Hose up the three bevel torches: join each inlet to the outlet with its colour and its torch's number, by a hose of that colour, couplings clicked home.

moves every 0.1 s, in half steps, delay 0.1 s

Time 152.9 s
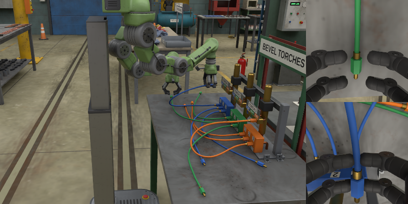C521 R588646694504600501491500600004t518491629i518510629m482512629r482487629e531600641 L535677749500600505400500501022t519519631i518481631m482481631r482519631e475620697

L500500498
L500500498
L500500498
hold
L498498498
hold
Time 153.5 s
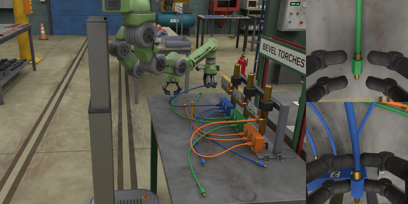C521 R588647694504600500491500600004t518491629i518510629m482512629r482487629e531601641 L536677749500600505400500501022t519519631i518481631m482481631r482519631e475620697

R503500497e502486498 L497506495e498490500
R513506495e510486500 L496520491500502500500e498488500
R524506495 L496532489
R528504496 L496538489502502500500
R523496499 L497530493
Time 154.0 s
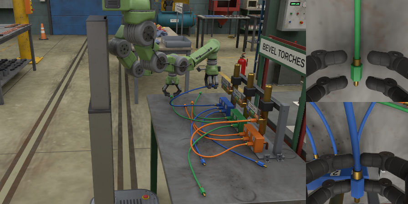C521 R591648693504600500491500600004t518491629i518510629m482512629r482487629e532599641 L535681748500600505400500502022t519519631i518481631m482481631r482519631e475619697

R515498499 L497524495
R509498498 L497514497
R509498498 L498504498
R509496498
R506496499 L498502498
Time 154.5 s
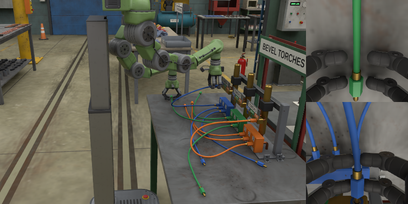C521 R596648693504600500491500600004t518491629i518510629m482512629r482487629e536596642 L535686747500600506400500503022t519519630i518481630m482481631r482519631e474620696

hold
R502496498
hold
hold
Lt500501501i500500501
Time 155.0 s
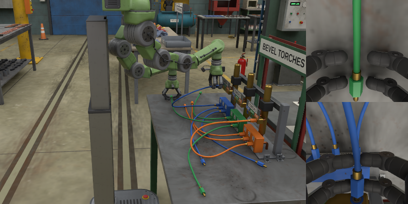C521 R597648693504600500491500600004t518491628i518510629m482512629r482487629e536595643 L535686747500600505400500503021t519519630i518481630m482481631r482519631e474620696

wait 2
Li500499502
R502494498 Lt500496501i500504501m500505500r500495500
R506494499 L497504497t500496500
R513492499 L497506497t500496500i500505500m500505500r500495500
R516494500 Lt500497500i500505500m500502500r500495500
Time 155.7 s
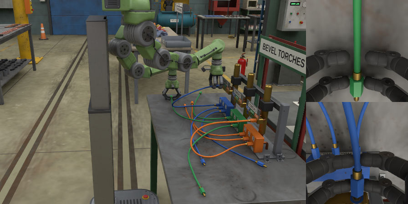C521 R597648693504600500491500600004t518491628i518510629m482512629r482487629e537595643 L535686747500600505400500503015t519516630i518485630m482484631r482516631e474620696

R516494500 Li500504501m500500499r500500499
R518494500 Lt500498501i500504501
R518494500 Lt500497501i500504501
Lt500497501i500504501
R508494500 Lt500497500i500505500
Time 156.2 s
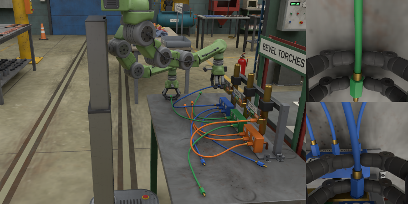C521 R600648694504600500491500600004t518491628i518510629m482512629r482487629e539592644 L535686747500600505400500503006t519512630i518490630m482484630r482516630e474620696

R500492500 Lt500499500i500500501
R496492499 Lt500495497i500509495m500509496r500491496
R496494499 Lt500489493i500517489m500518490r500482490
R494494499 Lt500485490i500523483m500523485r500476485
hold
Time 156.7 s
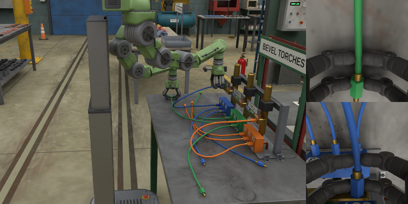C521 R599648694504600501491500600004t518491628i518510629m482512630r482487630e538593643 L535687747500600505400500503004t519511629i518491629m482487628r482514629e474620696

Rr500522485 L497502497
Li500522485m500520487
R496494499
Li500523485
Rt500512493i500479486m500480487r500520487 L499492494
R498494500t500504498i500490494m500489494r500511494 L505474489
Rt500494501i500503499m500502499r500499499 L514456483500512500500t500485491m500521487e503496503
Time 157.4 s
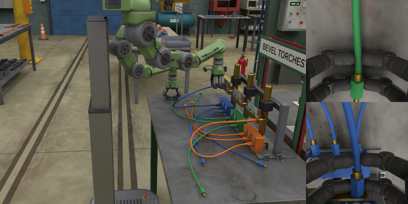C521 R599648694504600500491500600004t518491628i518510630m482512630r482487630e538594643 L536686746500600505400500503003t519511629i518491629m482488628r482514629e474620696

R498492500t501491502i500509501m500507501r500494501 L522448476500532500500
R498490498t501490502i500510501m500507500r500494500 L527450469500548500500
R497488497m500506501r500495500 L530456466500556500500
R489482495t500498500i500503500m500502500r500498500 L533462462498558500500
R479464495r500500501 L534466458498556500500
